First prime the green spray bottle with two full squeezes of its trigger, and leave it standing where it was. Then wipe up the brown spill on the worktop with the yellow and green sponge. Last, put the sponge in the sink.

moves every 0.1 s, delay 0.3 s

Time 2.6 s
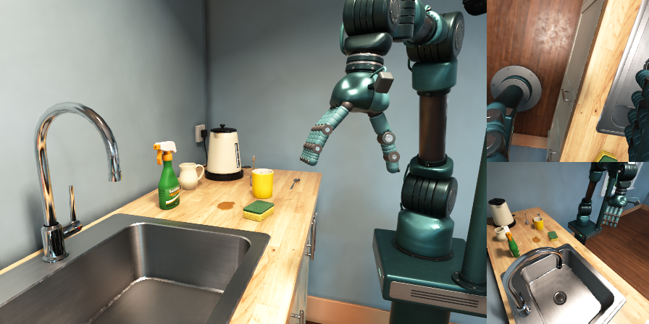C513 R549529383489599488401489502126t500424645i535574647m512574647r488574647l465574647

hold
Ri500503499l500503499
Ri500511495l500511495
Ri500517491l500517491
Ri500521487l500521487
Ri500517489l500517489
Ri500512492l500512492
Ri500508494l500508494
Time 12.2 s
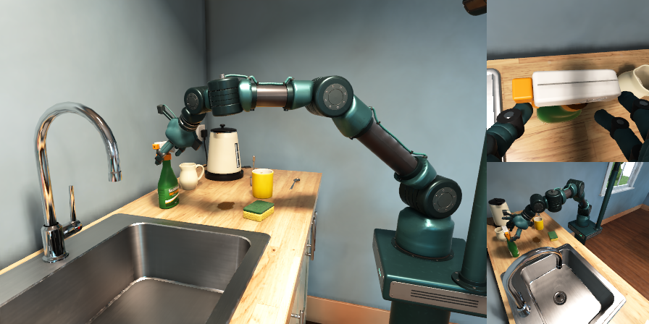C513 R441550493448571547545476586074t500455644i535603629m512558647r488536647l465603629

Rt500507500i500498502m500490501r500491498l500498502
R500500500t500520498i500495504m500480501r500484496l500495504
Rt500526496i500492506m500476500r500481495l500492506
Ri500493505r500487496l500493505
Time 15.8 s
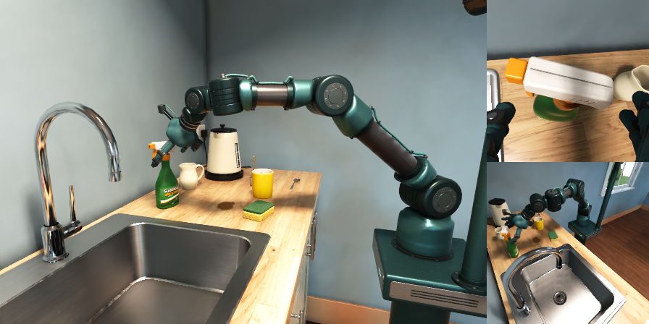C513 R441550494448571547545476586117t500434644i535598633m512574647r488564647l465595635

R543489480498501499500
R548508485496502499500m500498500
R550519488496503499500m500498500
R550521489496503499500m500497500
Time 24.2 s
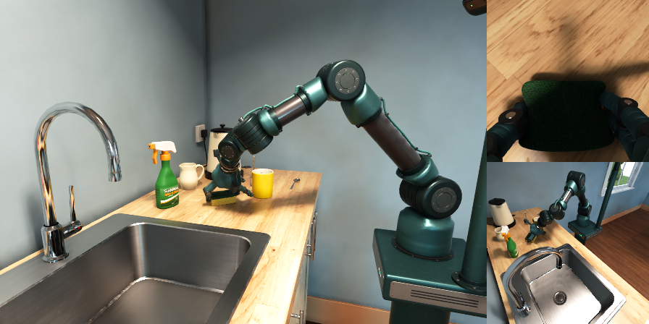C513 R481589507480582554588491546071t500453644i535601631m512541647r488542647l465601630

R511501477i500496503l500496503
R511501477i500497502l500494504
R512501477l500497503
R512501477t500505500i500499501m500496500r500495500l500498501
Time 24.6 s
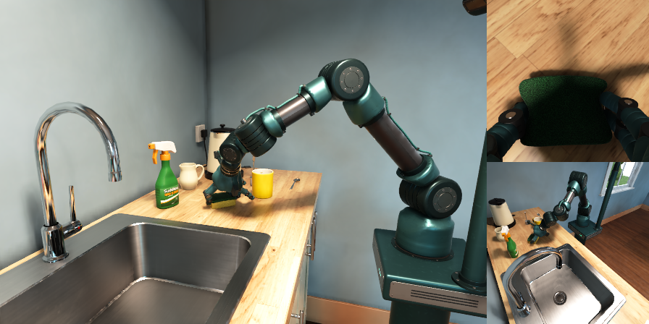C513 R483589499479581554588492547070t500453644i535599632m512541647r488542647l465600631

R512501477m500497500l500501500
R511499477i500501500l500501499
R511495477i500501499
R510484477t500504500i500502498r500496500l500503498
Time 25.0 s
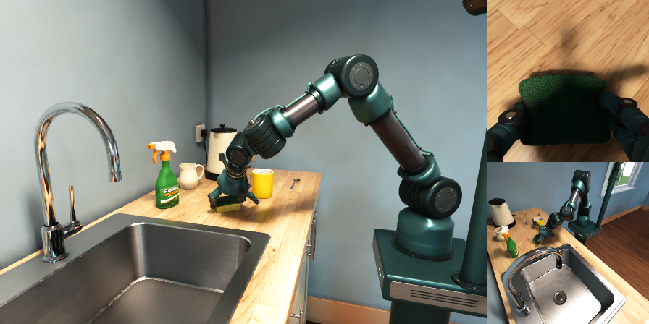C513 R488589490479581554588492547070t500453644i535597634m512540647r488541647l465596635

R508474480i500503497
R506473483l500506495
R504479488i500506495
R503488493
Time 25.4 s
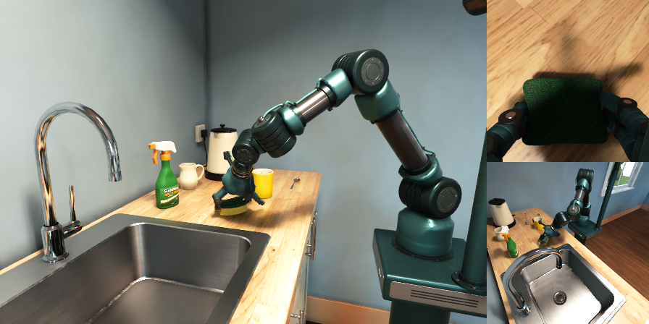C513 R492584481479581554588492547070t500453644i535595635m512540647r488541647l465595635

Rl500503497
hold
hold
R492499490500494500500
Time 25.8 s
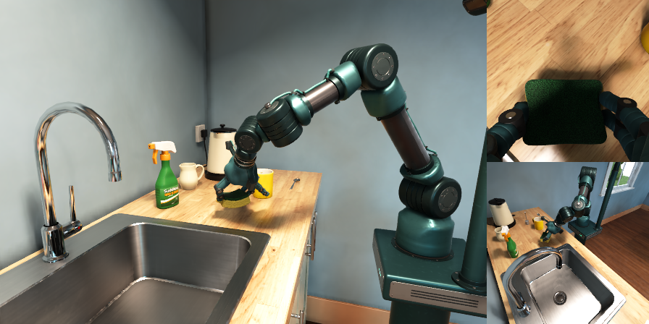C513 R494577476479581554588492547070t500453644i535598633m512540647r488542647l465598633

R484499478500489500500
R478499468500485499500
R475499465500483499500l500505496
R475499465500482500500
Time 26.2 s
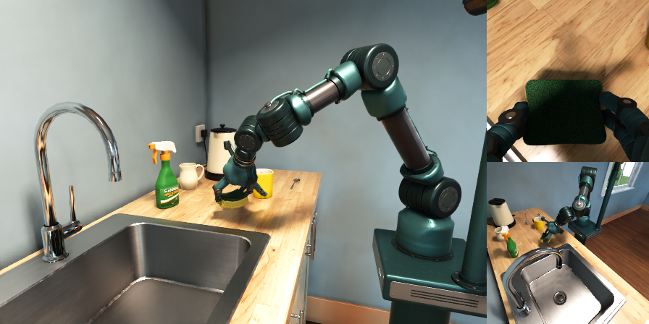C513 R492577473476581553585492552070t500453644i535599632m512540647r488542647l465597634

R477499467499482500500
R477499469499482500500
R477500468499482500500
R476500467499482500500
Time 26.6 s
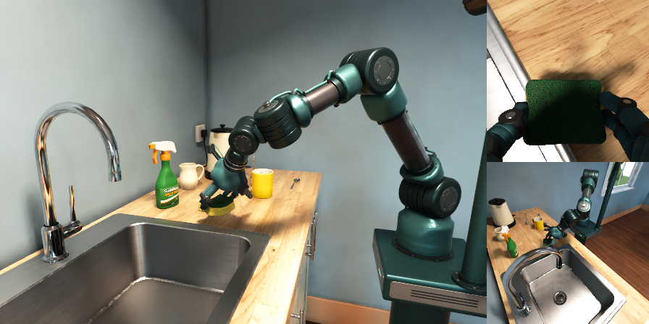C513 R482576459465582546570490571070t500453644i535599632m512540647r488542647l465600632

R476500466499481499500
R476500467500482499500
R476500467500482500500
R476502468499481500500
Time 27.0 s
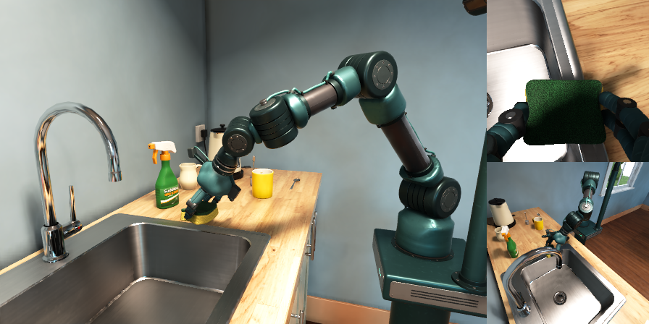C513 R471576444455583534549491587070t500453644i535599632m512540647r488542647l465601630

R477504470499482500500
R479509474499482500500
R481515477499483500500
R481528481499489500500
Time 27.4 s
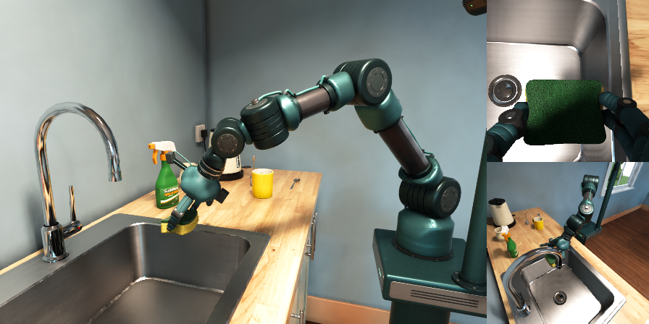C513 R461577430449583521523490597070t500453644i535599632m512540647r488542647l465601630

R482541483
R485549488
R489551494
R491552497
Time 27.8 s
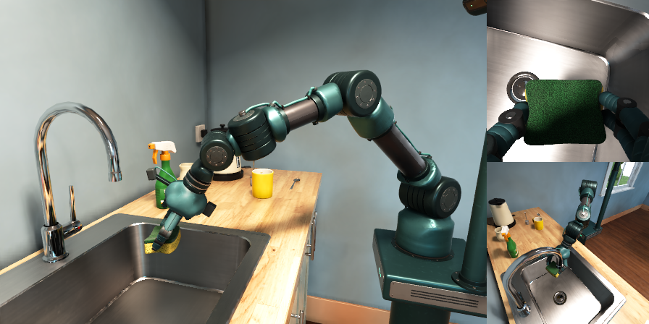C513 R453586420446584510504491599070t500453644i535599632m512540647r488542647l465601630

R492553498
R492550498
R493546499
R494537499
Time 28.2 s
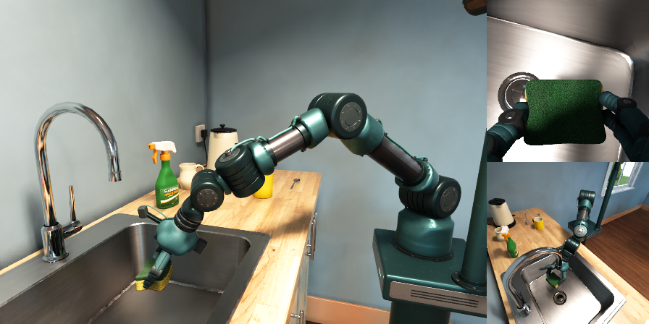C513 R448608417446584510504491600070t500453644i535599632m512540647r488542647l465601630

R496527499
R497519499
R498513499
R499508500
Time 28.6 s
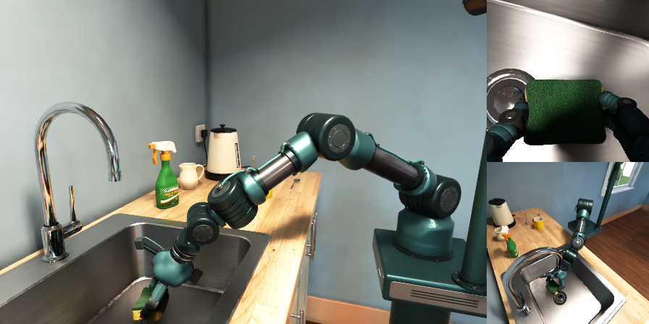C513 R445626417446584510504491600070t500453644i535599632m512540647r488542647l465601630

hold
R500501500
Rr500495499
Ri500502498
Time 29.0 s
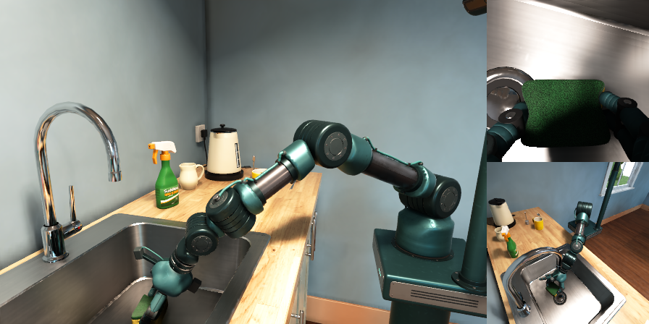C513 R444630416446583510504491600070t500453644i535599632m512540647r488542647l465601630

Rt500499501m500504500r500502500
Rt500489501i500503497m500515501r500513501l500501499
Rt500483500m500522500r500520500
Rt500483499m500519499r500518499
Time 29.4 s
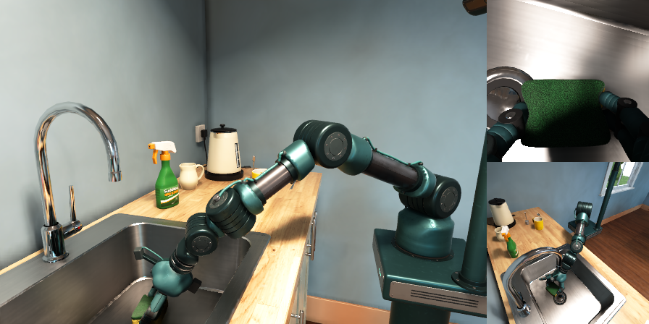C513 R445631416446583510504491600070t500453644i535599632m512540647r488542647l465601630

Rt500485498i500503498m500513498r500513498l500502498
Rt500492499m500505499r500505499l500502498
Rt500497500i500504496m500501500r500501500
Ri500502498
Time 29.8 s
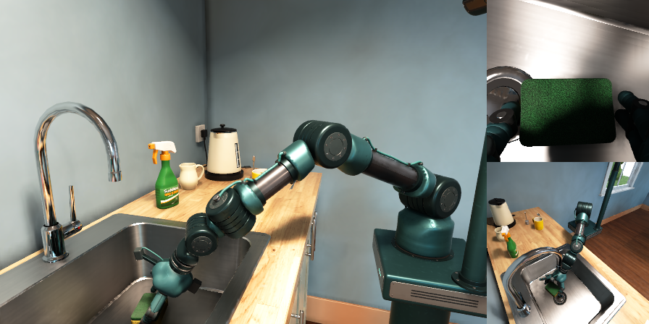C513 R445631416446583510504491600105t500438645i535599632m512562647r488561647l465601631

Rm500499500
R500498500
R503488500
R507476500
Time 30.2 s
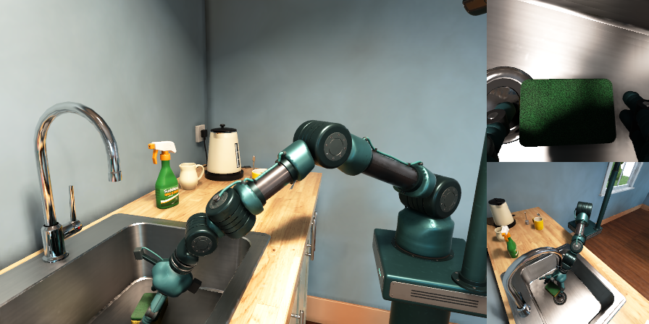C513 R444631416446583510504491600112t500434644i535602629m512564647r488564647l465601631

R511463499
R513457499
R515452499499500501500
R515452500
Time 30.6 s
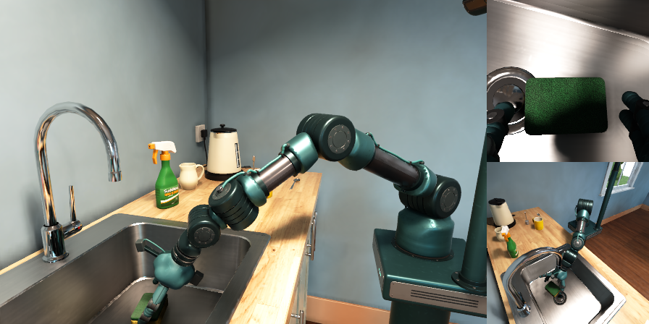C513 R446624416446583510504491600112t500434645i535602629m512564647r488564647l465601631

R515451500498500502500
R516453499498500502500
R516453499498500502500
R516452499498500502500
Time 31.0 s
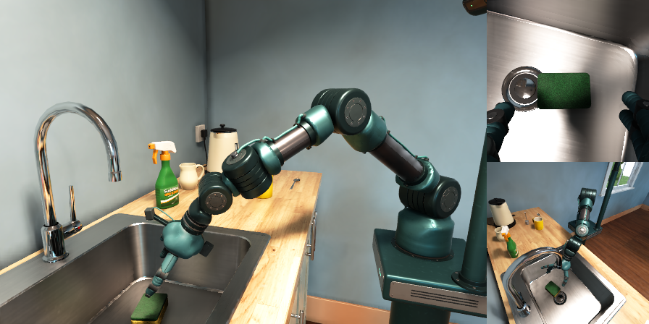C513 R453603416444583508504493600112t500434645i535602629m512564647r488564647l465601631

R516452500498500502500
R516453499498500502500
R515456499498500502500
R514459499498500502500
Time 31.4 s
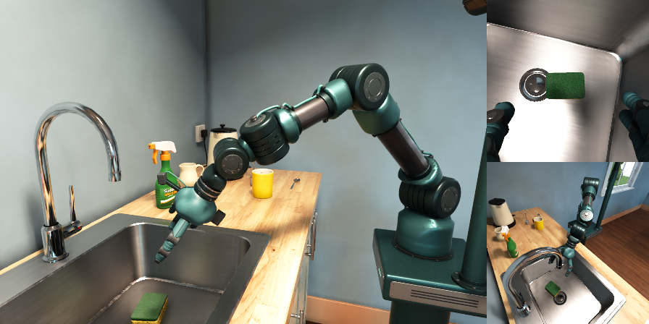C513 R460583416441581506504496600112t500434645i535602629m512564647r488564647l465601631

R510467500
R507477500499500501500
R503488500
hold
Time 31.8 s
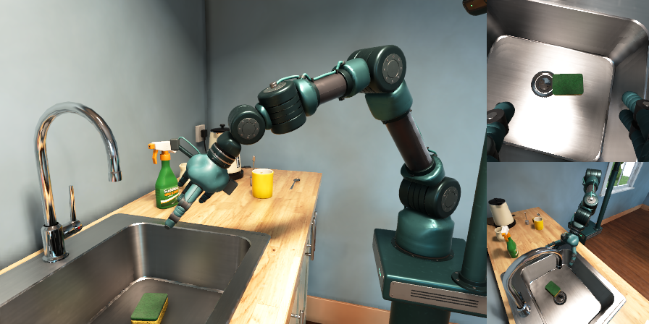C513 R466564415439579503504499600112t500434645i535602629m512564647r488564647l465601631

R500501500
hold
hold
hold
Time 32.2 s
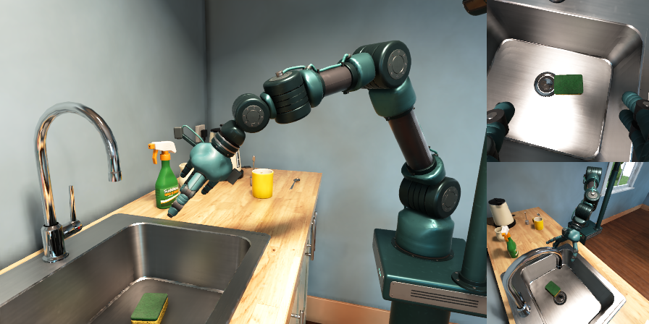C513 R467560415438579503504500600112t500434645i535602629m512564647r488564647l465601631

hold
hold
hold
hold
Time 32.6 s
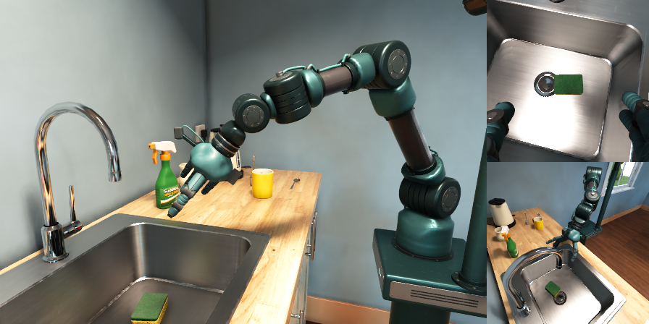C513 R467560415438579503504500600112t500434645i535602629m512564647r488564647l465601631

hold
hold
hold
hold
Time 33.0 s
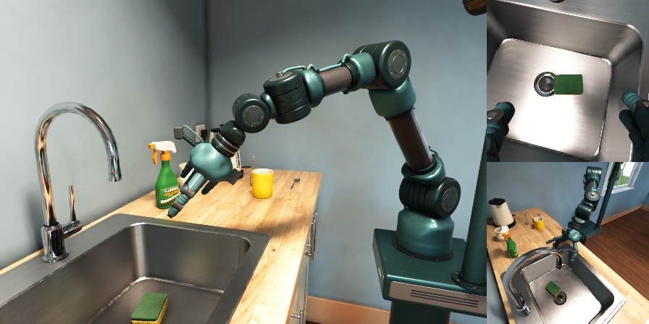C513 R467560415438579503504500600112t500434645i535602629m512564647r488564647l465601631

hold
hold
hold
hold
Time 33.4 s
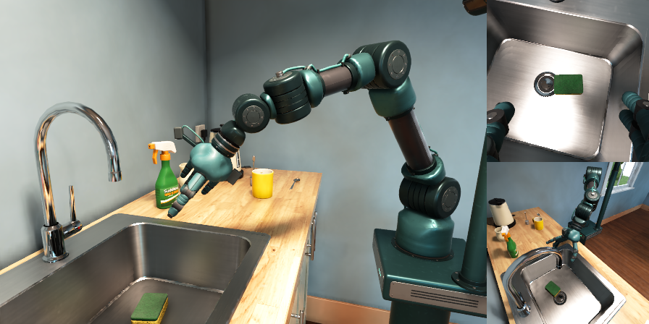C513 R467560415438579503504500600112t500434645i535602629m512564647r488564647l465601631

done
